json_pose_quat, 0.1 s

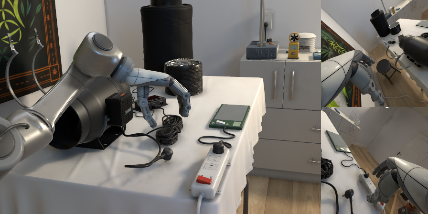R 659 -658 882, 6 -27 -96, 50 -83 27, 62, tips 12 11 134, 25 90 135, 7 90 135, -11 91 132. L 635 -42 1140, 0 0 -100, -100 0 0, 104, tips 9 10 133, 25 -112 135, 6 -113 135, -11 -113 131. Camera -156 -943 1184, 89 33 -31, 33 -94 -5
{"right": {"position": [0.659, -0.658, 0.882], "rotation": [0.140, 0.956, 0.260, -0.004], "gripper": 0.062, "thumb": [0.012, 0.011, 0.134], "index": [0.025, 0.090, 0.135], "middle": [0.007, 0.090, 0.135], "ring": [-0.011, 0.091, 0.132]}, "left": {"position": [0.635, -0.042, 1.140], "rotation": [0.000, 0.707, -0.707, -0.001], "gripper": 0.104, "thumb": [0.009, 0.010, 0.133], "index": [0.025, -0.112, 0.135], "middle": [0.006, -0.113, 0.135], "ring": [-0.011, -0.113, 0.131]}}

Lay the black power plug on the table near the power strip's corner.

{"right": {"position": [0.663, -0.658, 0.863], "rotation": [0.073, 0.963, 0.258, 0.022], "gripper": 0.054, "thumb": [0.013, 0.015, 0.134], "index": [0.025, 0.085, 0.135], "middle": [0.007, 0.085, 0.135], "ring": [-0.011, 0.086, 0.132]}, "left": {"position": [0.634, -0.042, 1.140], "rotation": [0.000, 0.707, -0.707, -0.002]}}
